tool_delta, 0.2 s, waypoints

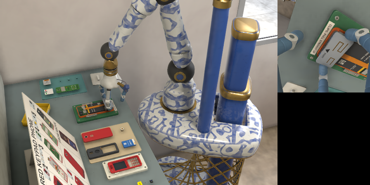R -117 964 1244, 0 100 -1, -95 0 -32, 77, tips 0 -45 147, 42 23 147, -42 23 147. Base. Camera 1000, 0 59 80, 100 0 0

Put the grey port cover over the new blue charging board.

R500500504500500500486t500494500i488502498m512501498 B500500500
